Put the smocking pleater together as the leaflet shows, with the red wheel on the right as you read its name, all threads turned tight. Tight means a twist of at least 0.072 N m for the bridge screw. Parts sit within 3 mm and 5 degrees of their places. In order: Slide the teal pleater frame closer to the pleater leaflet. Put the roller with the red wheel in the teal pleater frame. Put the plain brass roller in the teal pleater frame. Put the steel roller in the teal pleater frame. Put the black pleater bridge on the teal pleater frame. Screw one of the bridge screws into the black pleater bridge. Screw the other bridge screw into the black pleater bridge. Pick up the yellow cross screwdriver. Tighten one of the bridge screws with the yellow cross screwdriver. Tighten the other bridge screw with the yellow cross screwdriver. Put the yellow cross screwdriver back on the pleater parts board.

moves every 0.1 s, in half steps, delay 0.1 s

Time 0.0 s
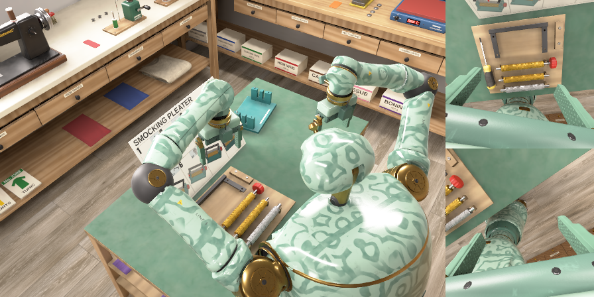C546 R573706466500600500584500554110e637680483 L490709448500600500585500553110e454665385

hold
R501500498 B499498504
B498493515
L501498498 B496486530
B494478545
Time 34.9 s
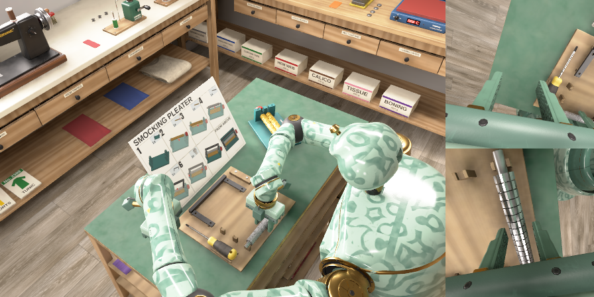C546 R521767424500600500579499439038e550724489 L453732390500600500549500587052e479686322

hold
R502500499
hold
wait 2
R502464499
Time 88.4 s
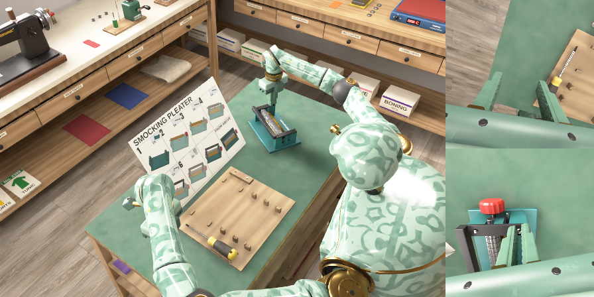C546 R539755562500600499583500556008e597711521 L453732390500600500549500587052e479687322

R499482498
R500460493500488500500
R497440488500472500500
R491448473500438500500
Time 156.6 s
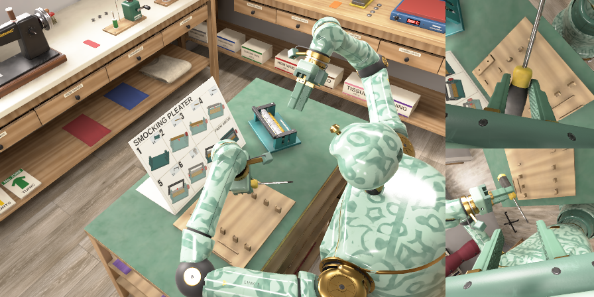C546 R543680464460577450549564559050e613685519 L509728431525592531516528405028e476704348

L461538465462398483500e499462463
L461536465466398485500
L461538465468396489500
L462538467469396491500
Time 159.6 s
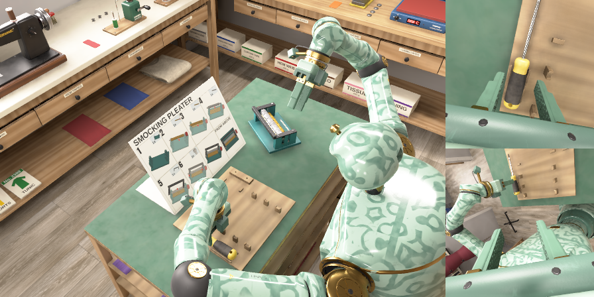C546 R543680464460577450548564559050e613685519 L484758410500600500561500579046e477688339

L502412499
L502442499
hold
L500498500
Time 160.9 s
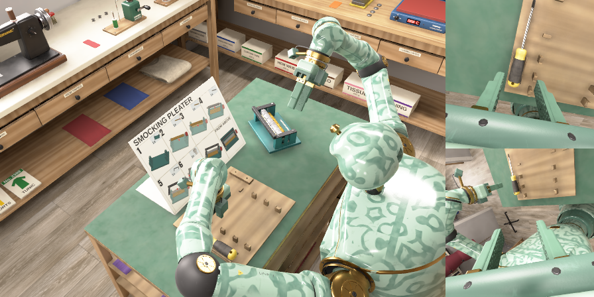C546 R543680464460577450549564559050e613685519 L484741410500600500561500579046e481678337

done
